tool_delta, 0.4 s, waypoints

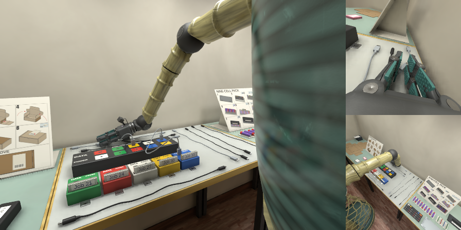R -365 284 788, -89 31 -34, -35 1 93, 17. Base. Camera 1096, 0 20 98, 100 2 0

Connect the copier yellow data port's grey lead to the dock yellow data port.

R501499500496500501500 B500500500
